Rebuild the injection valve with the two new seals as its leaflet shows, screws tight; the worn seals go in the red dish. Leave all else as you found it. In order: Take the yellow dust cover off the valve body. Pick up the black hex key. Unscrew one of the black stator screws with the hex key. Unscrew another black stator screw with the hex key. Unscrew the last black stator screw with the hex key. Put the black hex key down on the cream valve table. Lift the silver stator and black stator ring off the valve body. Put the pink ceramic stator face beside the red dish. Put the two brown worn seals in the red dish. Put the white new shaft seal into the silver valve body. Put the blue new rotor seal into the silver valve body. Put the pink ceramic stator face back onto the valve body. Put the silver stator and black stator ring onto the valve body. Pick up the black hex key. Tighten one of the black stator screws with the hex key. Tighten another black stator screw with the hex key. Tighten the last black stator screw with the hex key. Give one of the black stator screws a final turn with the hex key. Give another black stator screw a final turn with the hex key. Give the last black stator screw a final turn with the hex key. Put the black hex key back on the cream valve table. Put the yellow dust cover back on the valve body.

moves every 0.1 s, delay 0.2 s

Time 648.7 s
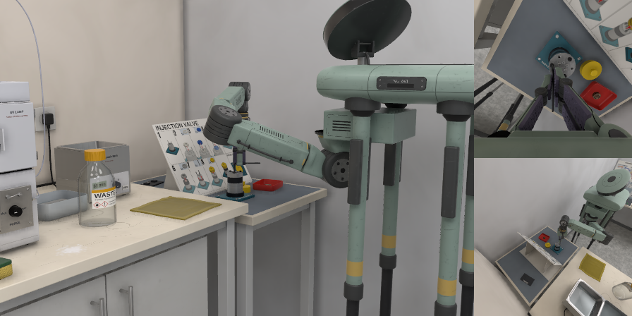C509 R502580739500600500501500600003e489539653

R496500492499555500500e501499493
R495500493499556500500e500503494
R494500494500556500500e501499494
R493500496500556500500e501499494
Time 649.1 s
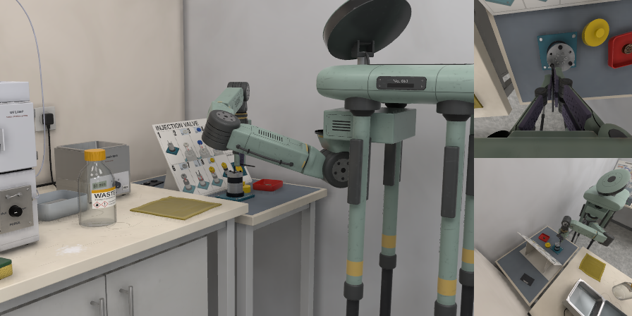C509 R501580736500600500574500567003e488542650

R492500497499556500500e502496496
R492500499499556500500e500501499
R492500500500556500500e500499500
R492500502500556500500e499501501
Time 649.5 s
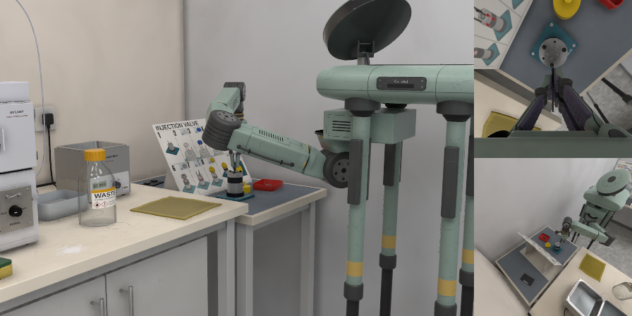C509 R498581735500600500600500492003e489542648

R493500504500555500500e500498503
R494500505500555501500e498504506
R495500506500555501500e500499506
R496500507500555500500e499501507
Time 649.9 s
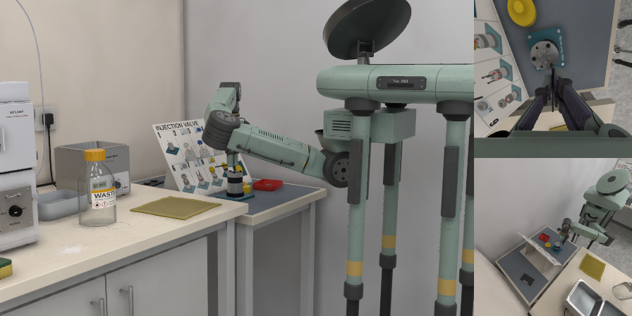C509 R494581736500600500561500421003e489542648

R498500508500555500500e499500507
R500500508500554500500e500498507
R502500508500555500500e499501508
R503500508500556500500e500499507
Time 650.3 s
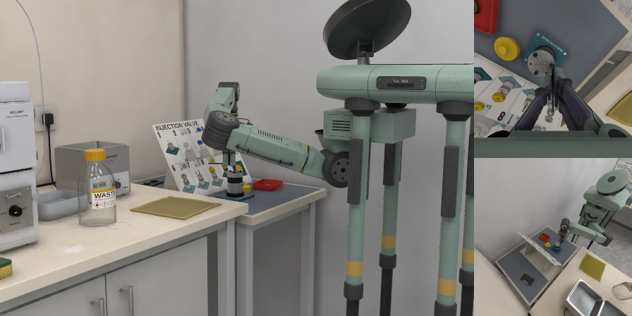C509 R493581739500600500485500401003e488543652

R505500507500555500500e499502507
R506500506500555500500e496511508
R507500504500555500500e498506506
R507500502500551500500e501497502
